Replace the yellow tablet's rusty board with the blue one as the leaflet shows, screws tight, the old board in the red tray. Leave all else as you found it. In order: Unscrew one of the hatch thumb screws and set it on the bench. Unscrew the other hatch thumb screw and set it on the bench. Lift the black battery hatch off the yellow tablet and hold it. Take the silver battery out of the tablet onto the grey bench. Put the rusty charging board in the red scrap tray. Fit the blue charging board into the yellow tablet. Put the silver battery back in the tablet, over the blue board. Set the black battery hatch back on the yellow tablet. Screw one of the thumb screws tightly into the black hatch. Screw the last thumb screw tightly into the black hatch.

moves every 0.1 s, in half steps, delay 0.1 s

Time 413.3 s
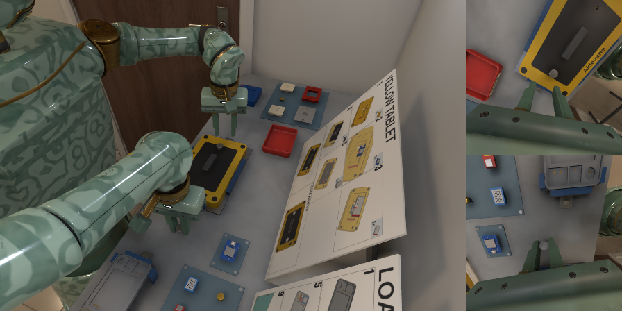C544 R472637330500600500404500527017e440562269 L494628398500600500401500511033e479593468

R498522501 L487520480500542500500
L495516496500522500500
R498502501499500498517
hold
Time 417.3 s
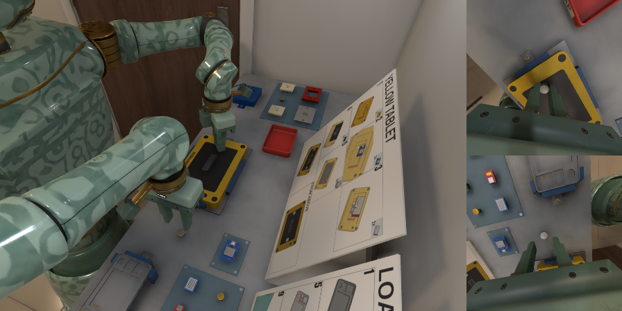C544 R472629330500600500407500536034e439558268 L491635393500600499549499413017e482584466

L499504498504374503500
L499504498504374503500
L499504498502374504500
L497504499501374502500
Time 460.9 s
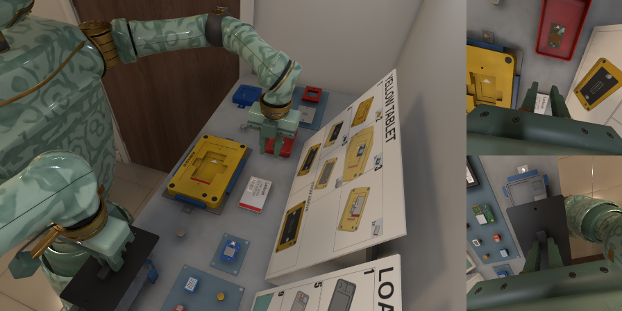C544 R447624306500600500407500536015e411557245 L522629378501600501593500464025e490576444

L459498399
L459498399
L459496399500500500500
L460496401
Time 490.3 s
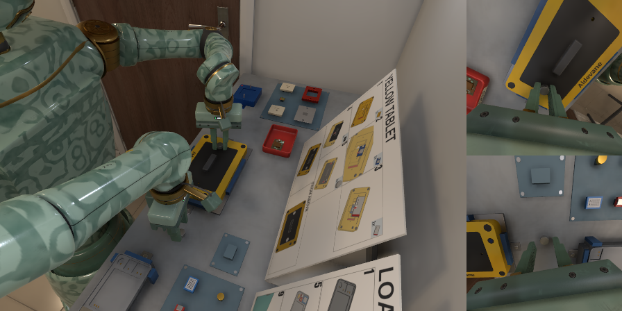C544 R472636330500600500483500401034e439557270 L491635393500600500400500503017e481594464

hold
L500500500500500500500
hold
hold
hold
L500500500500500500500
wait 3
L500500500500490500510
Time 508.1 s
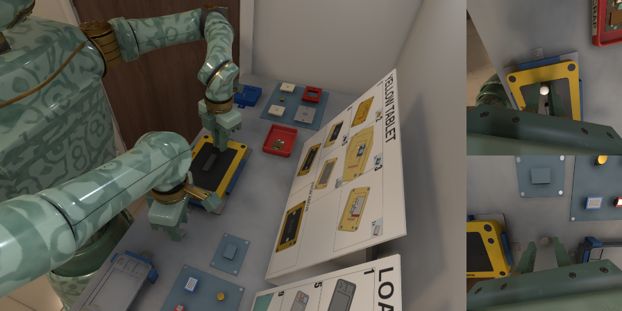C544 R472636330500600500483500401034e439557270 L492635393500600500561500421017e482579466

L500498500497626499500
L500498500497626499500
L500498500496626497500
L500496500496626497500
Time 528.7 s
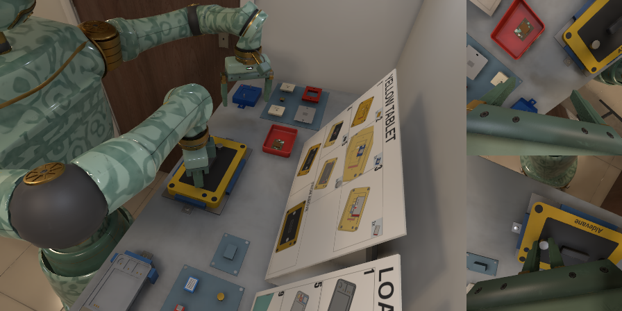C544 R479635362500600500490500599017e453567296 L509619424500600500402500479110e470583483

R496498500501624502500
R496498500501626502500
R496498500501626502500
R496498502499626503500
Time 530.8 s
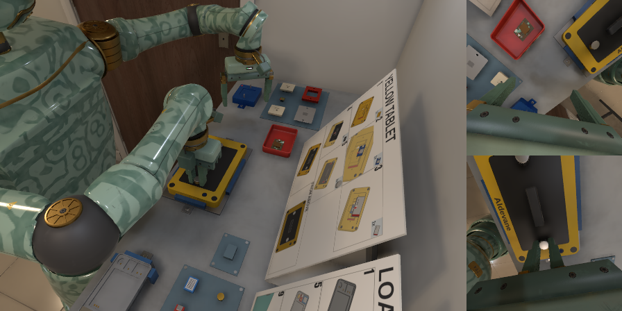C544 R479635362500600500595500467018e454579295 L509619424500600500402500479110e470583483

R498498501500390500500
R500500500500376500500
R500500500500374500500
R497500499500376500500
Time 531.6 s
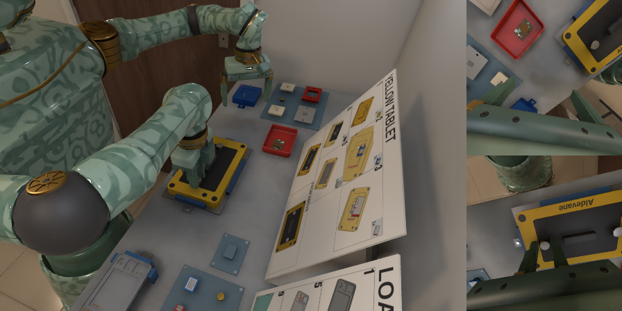C544 R478635362500600500523500597026e453569295 L509619424500600500402500479110e470583483

R498500501500374500500
R497498499502374499500
R499498498502374499500
R500498500500374500500
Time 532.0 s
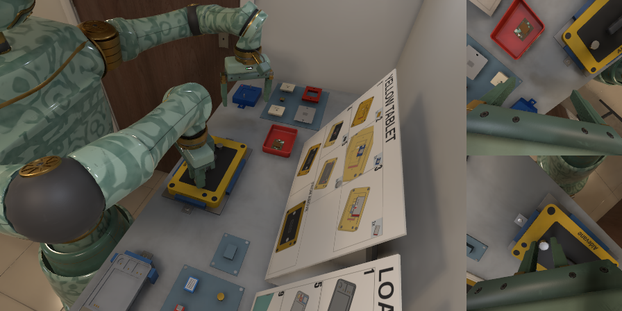C544 R478635362500600500438500579026e453565297 L509619424500600500402500479110e470583483

R500500500500376500500
R498500501501374502500
R499498498501374502500
R500498500502374499500
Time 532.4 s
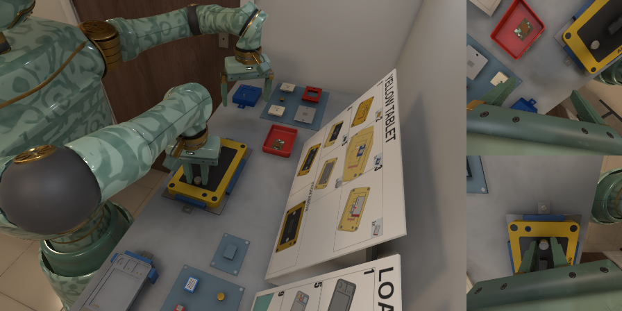C544 R479635362500600500400500500026e452562298 L509619424500600500402500479110e470583483

R498498501502376499500
R498500501500374500500
R497500499500374500500
R500500500500374500500
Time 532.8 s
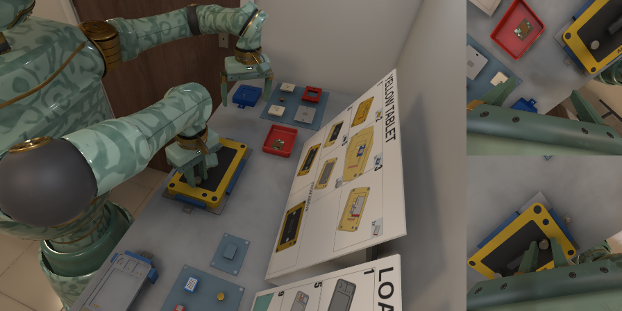C544 R479635362500600500437500422026e452559298 L509619424500600500402500479110e470583483

R500498500502376499500
R498498501500374500500
R497498499500402500500
R500498500500448500500
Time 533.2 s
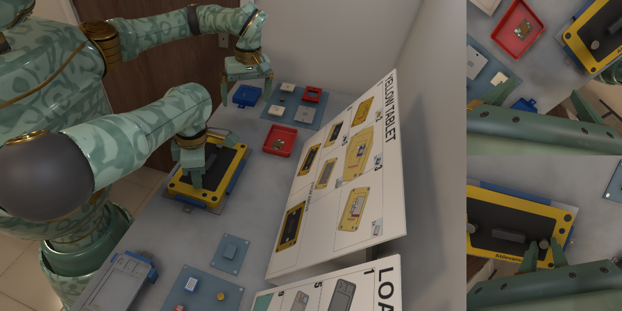C544 R478635362500600500520500402026e451558299 L509619424500600500402500479110e470583483

R500500500500512500483
R500500500500572500500
R497500499500610500500
R497500499500624500500
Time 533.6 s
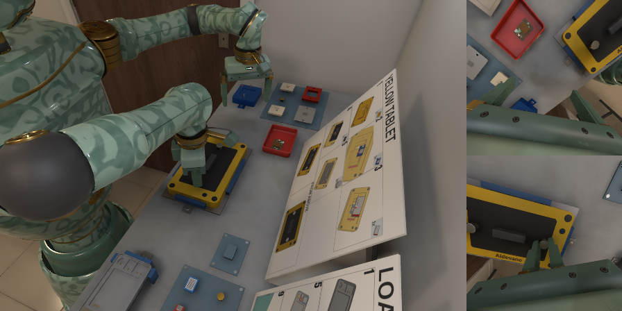C544 R479635362500600500501500400017e451558299 L509619424500600500402500479110e470583483

R499500498500624500500e503516494
R499498498498624501500
R499498498500624500500
R497498499500624500500
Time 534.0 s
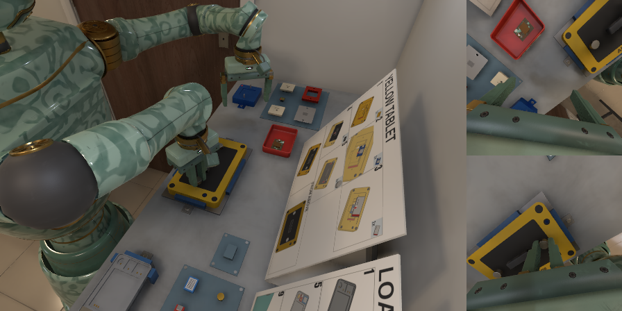C544 R479635362500600500423500436017e452560298 L509619424500600500402500479110e470583483

R497498499498624501500
R497498499498624501500
R497498499498624501500
R497498499500624500500
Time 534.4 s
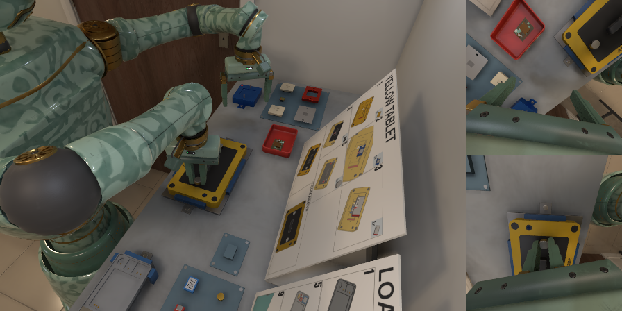C544 R479635362501600500402501520017e452562297 L509619424500600500402500479110e470583483

R497498499500624500500
R496498500501624502500
R496498500501624502500
R496498500501624502500
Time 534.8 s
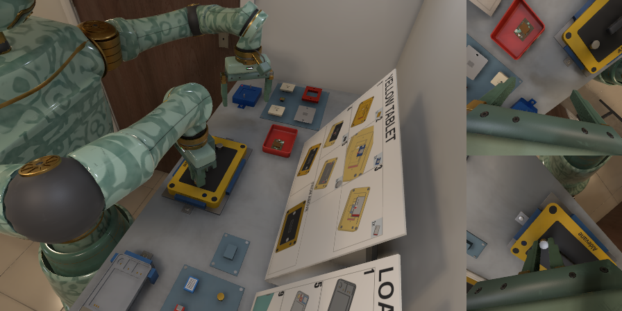C544 R479635362501600500453500588017e453564297 L509619424500600500402500479110e470583483

R496498500499624503500e503522496
R496498500499622503500
R496498500500624500500
R496498502500624500500
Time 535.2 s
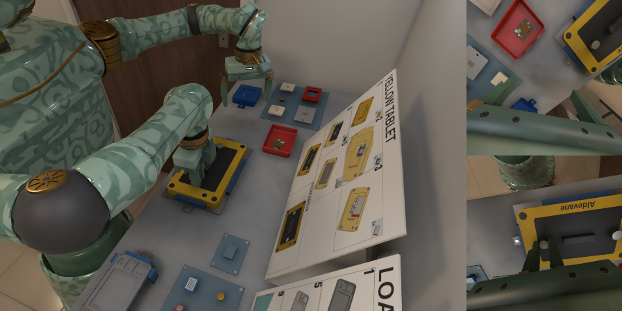C544 R479635362500600500538500592017e453568296 L509619424500600500402500479110e469583483

R496498502500624500500
R496498502501622502500
R496498502501624502500
R496498502501624502500
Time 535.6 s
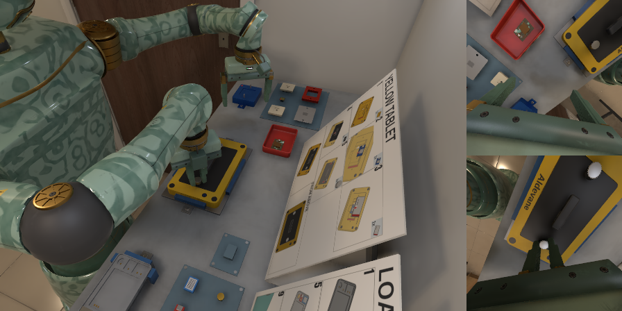C544 R479635362500600500596500529017e453573295 L509619424500600500402500479110e469583482

R496498502499624503500e502534499
R498498501499624503500
R498498501501596502500
R498498501500552500500
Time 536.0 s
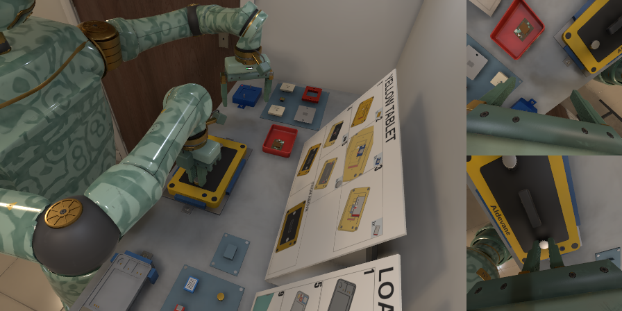C544 R479635362500600500584500445017e454579294 L509619424500600500402500479110e470583483

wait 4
R498498501
hold
hold
R498500501503450501510
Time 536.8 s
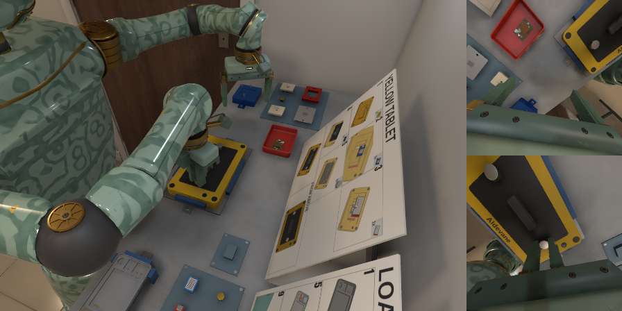C544 R479635362500600499576499435017e454580295 L509619424500600500402500479110e470583483

R498500501503402501500
R499500498500378500500
R499498498500376500500
R498498501500376500500
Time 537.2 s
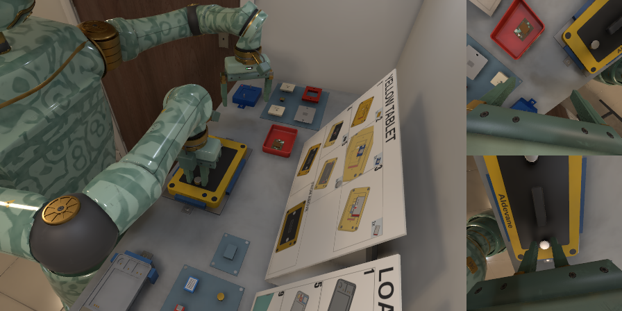C544 R479635362500600500599500485027e454577294 L509619424500600500402500479110e470583483

R498498501502376499500
R500500500502376499500
R499500498500378500500
R500498500500376500500
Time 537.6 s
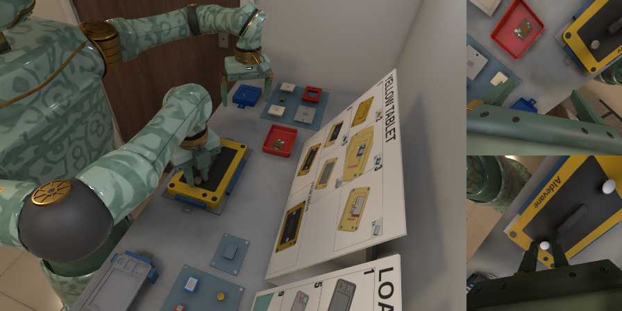C544 R478635362500600500574500567027e453571295 L509619424500600500402500479110e470583483

R498498501500376500500
R498498501502376499500
R497500499502376499500
R500498500502376499500
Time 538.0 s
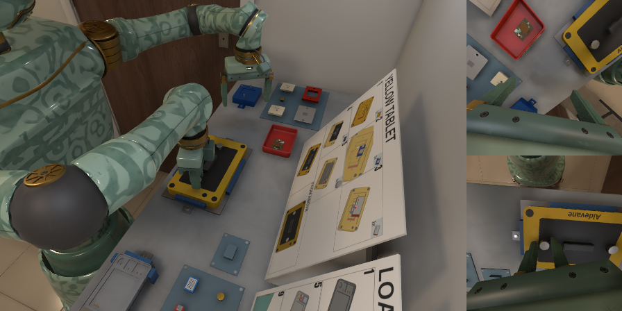C544 R478635362500600500495500600027e453567296 L509619424500600500402500479110e470583483

R500498500500376500500
R500498500500378500500
R499500498500376500500
R497500499500376500500
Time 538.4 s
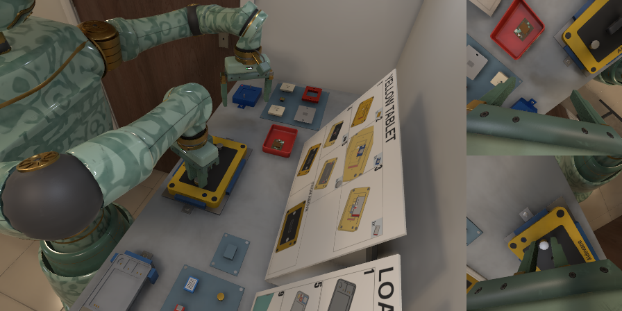C544 R479635362500600500420500560027e452563297 L509619424500600500402500479110e470583483

R498498501500376500500
R498498501503376501500
R500498500503376501500
R500498500502378499500
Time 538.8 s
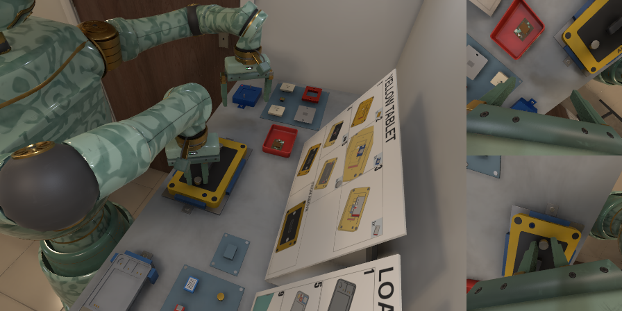C544 R478635362500600500403500476027e452561298 L509619424500600500402500479110e470583483

R500500500500376500500
R498500501500376500500
R498500501500378500500
R497498499500378500500
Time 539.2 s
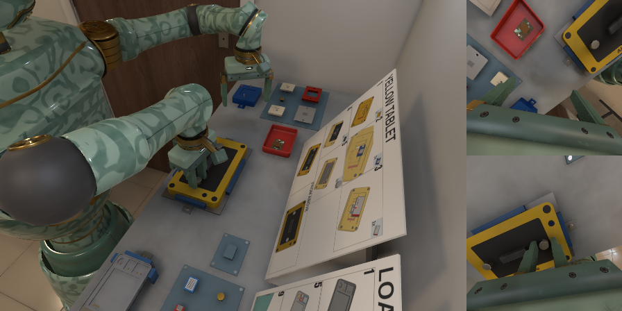C544 R479635362500600500457500410027e452559299 L509619424500600500402500479110e470583483

R499498498500384500500
R500498500502424499500
R500500500500478500482
R498500501500546500500
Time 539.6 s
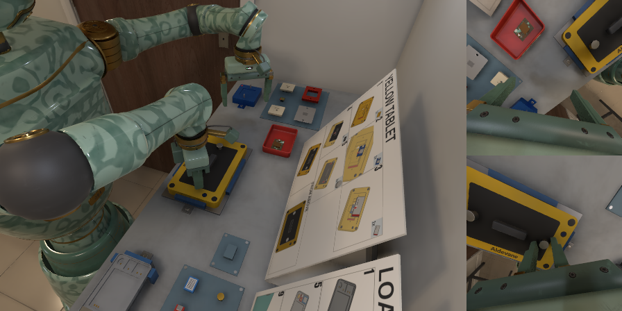C544 R479635362500600500531500405027e451557299 L509619424500600500402500479110e470583483

R498500501500596500500
R497500499500620500500
R497500499498624501500
R499500498498626501500
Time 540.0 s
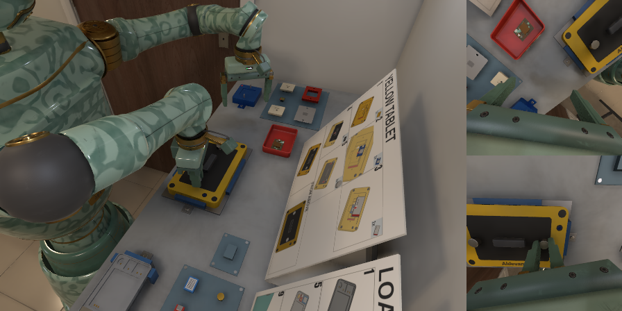C544 R479635362500600500478500402017e451558299 L509619424500600500402500479110e470583483

R499500498498626501500e503518494
R499500498498628501500
R497500499498626501500
R497498499500626500500
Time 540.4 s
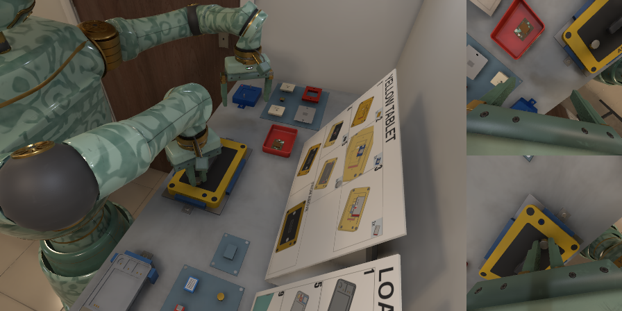C544 R479635362500600500410500457017e452561298 L509619424500600500402500479110e469583483

R497498499500626500500
R497498499498626501500
R497498499498626501500
R497498499498626501500
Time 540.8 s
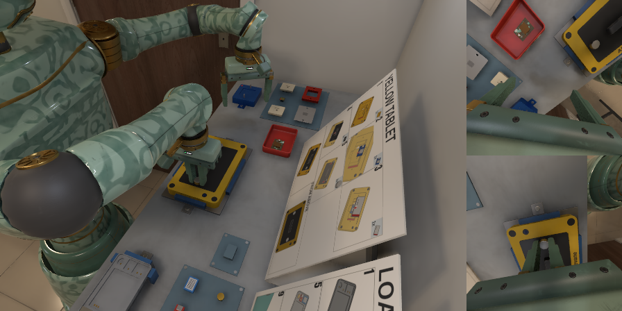C544 R479635362500600500410500544017e452563297 L509619424500600500402500479110e470583483

R497498499500626500500
R497498499500624500500
R497498499500626500500
R496498500500626500500
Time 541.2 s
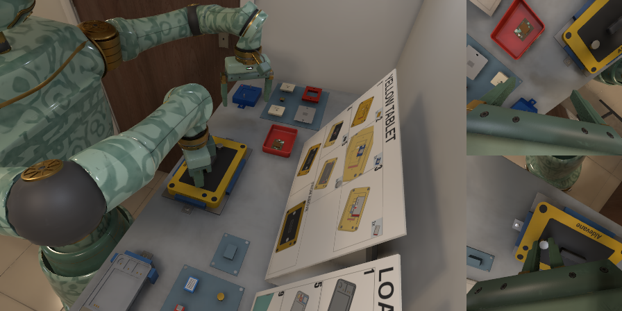C544 R479635362500600500478500598017e453566296 L509619424500600500402500479110e469583483

R496498500498626501500
R496498500499624503500
R496498500501626502500
R496498500500626500500
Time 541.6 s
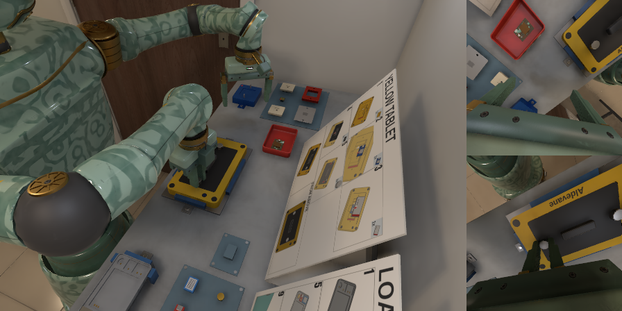C544 R479635362500600500563500578017e453570295 L509619424500600500402500479110e470583483

R496498502498626501500
R496498502499626503500e502532499
R498498501501616502500
R498498501501576502500
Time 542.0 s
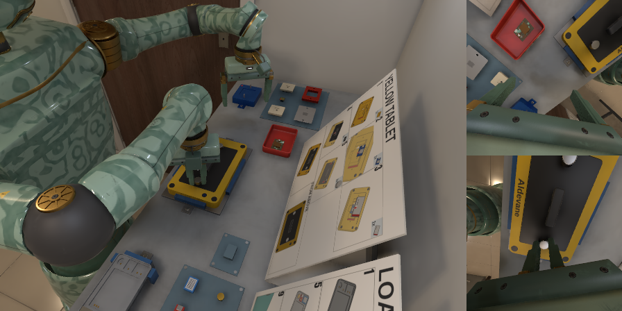C544 R479635362500600500600500499017e453575295 L509619424500600500402500479110e469583483

R498498501500530500500
hold
hold
R498498501500450500510
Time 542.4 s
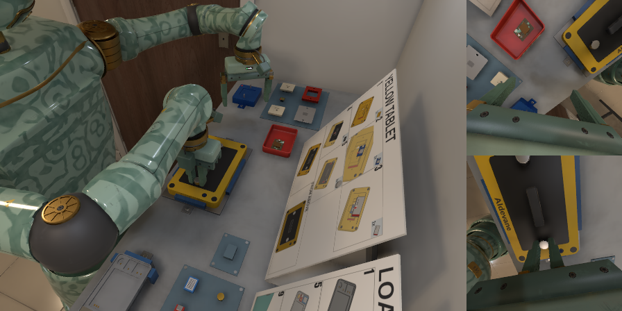C544 R479635362500600500594500466017e453577294 L509619424500600500402500479110e469583483

R498498501500400500509
R498498501500376500500
R500498500502376499500
R499498498502374499500
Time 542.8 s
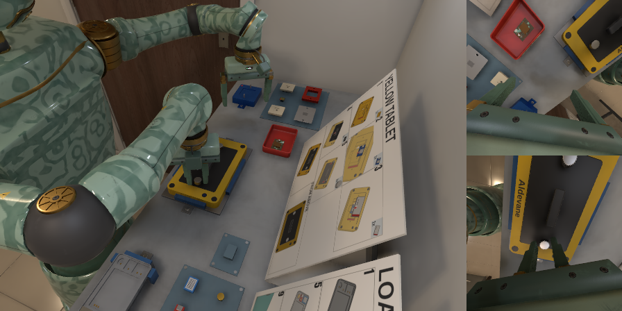C544 R478635362500600500598500521027e453574295 L509619424500600500402500479110e469583483

R499500498500374500500
R498498501500374500500
R498498501500374500500
R500498500500374500500
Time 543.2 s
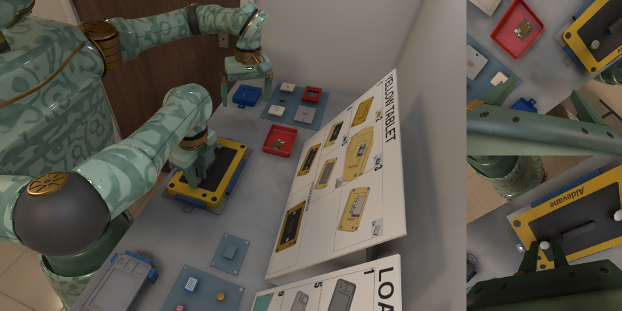C544 R479635362500600500544500590026e453569296 L509619424500600500402500479110e469583483

R500500500500374500500
R500500500502374499500
R497500499503374501500
R497498499501374502500
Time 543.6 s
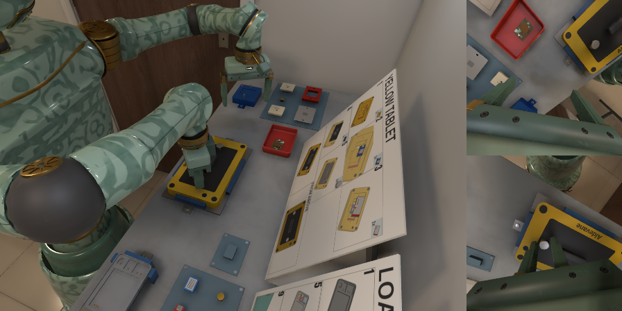C544 R479635362500600500457500590026e453565297 L509619424500600500402500479110e469583483

R500498500500376500500
R500498500502376499500
R498498501502374499500
R497500499502374499500
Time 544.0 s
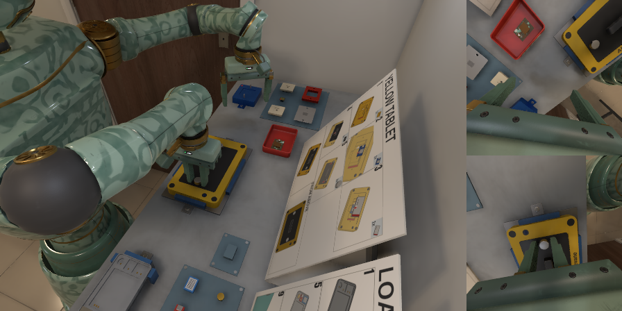C544 R479635362500600500403500523026e452562298 L509619424500600500402500479110e469583483

R498500501500374500500
R500498500500374500500
R500498500500374500500
R498500501500376500500
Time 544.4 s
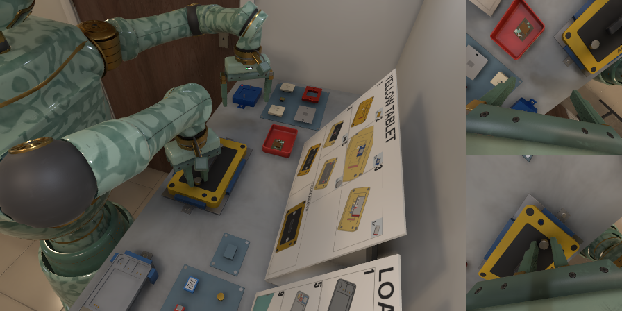C544 R479635362500600500422500438026e452559298 L509619424500600500402500479110e469583483

R498500501500374500500
R499498498501374502500
R499498498501382502500
R500498500502424499500
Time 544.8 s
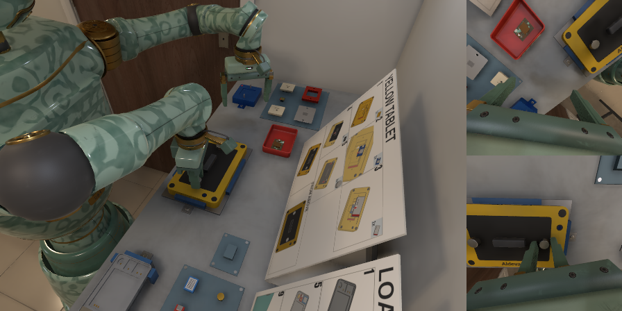C544 R478635362500600500499500400026e451558299 L509619424500600500402500479110e469583483

R498500501500476500483
R498498501500542500500
R500500500500590500500
R500498500500612500500
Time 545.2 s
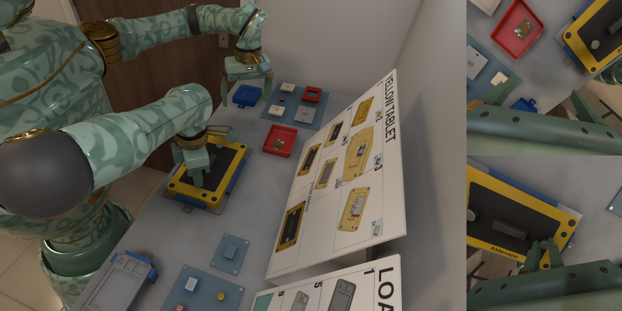C544 R479635362500600500521500402017e451557299 L509619424500600500402500479110e469583483

R500498500500616500500
R499498498500616500500
R499498498500618500500e502514492
R497498499498618501500
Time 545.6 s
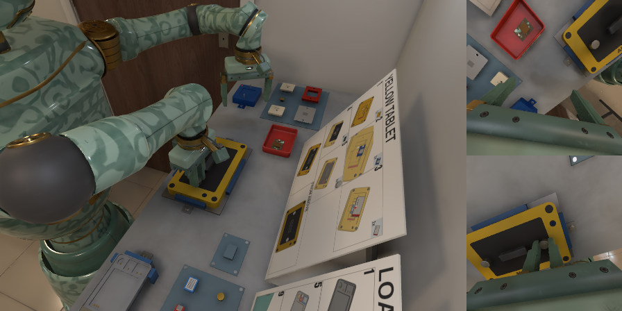C544 R479635362500600500443500417017e452558299 L509619424500600500402500479110e469583483

R497498499498618501500
R497498499498616501500
R497498499498616501500
R497498499498616501500
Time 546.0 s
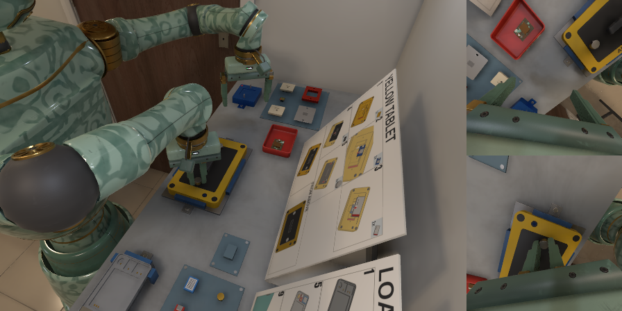C544 R479635362500600500401500487017e452561298 L509619424500600500402500479110e470583483

R497498499498616501500
R497498499500618500500
R497498499500616500500
R496498500501616502500
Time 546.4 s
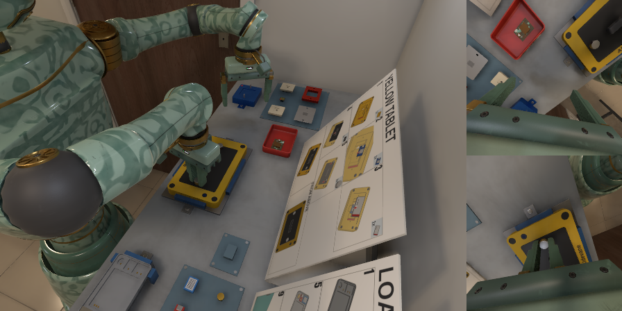C544 R479635362501600500424501564017e452563297 L509619424500600500402500479110e469583483

R496498500499618503500
R496498500498618501500
R496498500500616500500e502524492
R496498500500616500500
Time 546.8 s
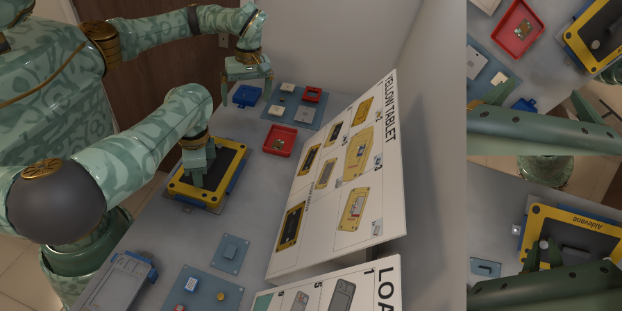C544 R479635362500600500497500600016e453566296 L509619424500600500402500479110e469583483

R496498500501616502500
R496498500501612502500
R497498499500606500500
R499498498498596501500
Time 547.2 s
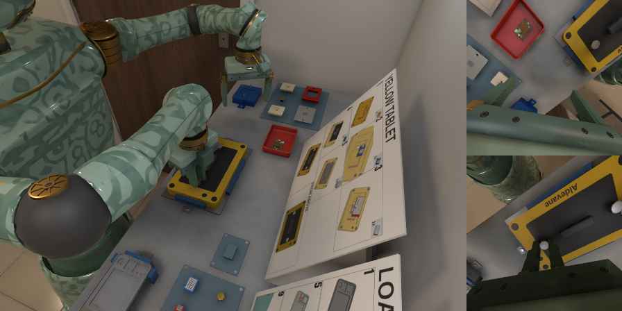C544 R479635362500600500570500572017e453571295 L509619424500600500402500479110e470583483

R499498498498590501500
R497498499498582501500
R497498499500576500500
R498498501500570500500
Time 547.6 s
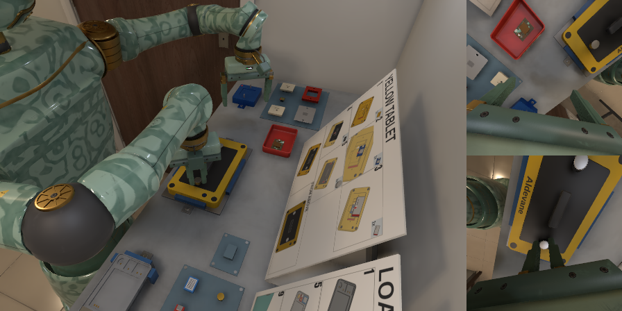C544 R479635362500600500599500515017e453574295 L509619424500600500402500479110e470583483

R497498499500564500500
R497498499498558501500
R497498499501554502500
R498498501501548502500
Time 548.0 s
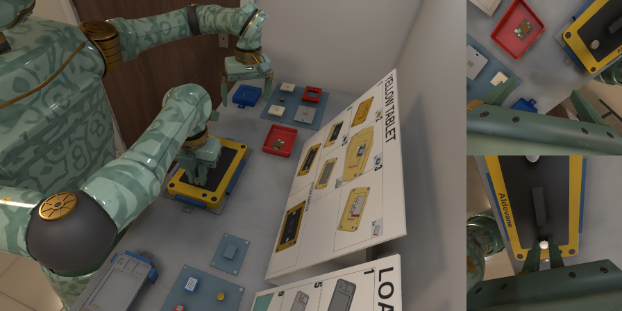C544 R479635362500600500595499470017e454576294 L509619424500600500402500479110e470583483

R498500501500542500500
R498500501500536500500
R498500501500532500500
R498500501500522500500
